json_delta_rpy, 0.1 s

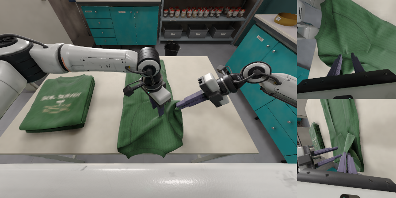R 393 -143 916, 0 68 -73, -28 -70 -66, 5. L 389 -44 888, 0 -17 -99, 82 56 -10, 38. Base. Head 0 55. Camera 142 -1 1324, 57 0 -82, 0 -100 0

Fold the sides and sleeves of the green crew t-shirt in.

{"right": {"position": {"x": -3.5, "y": 6.5, "z": 4.0}, "rotation": {"roll": -1.4, "pitch": 0.5, "yaw": -0.4}, "grip": 0.00}, "left": {"position": {"x": 0.9, "y": 7.7, "z": 3.9}, "rotation": {"roll": 0.4, "pitch": 0.2, "yaw": 2.0}}}
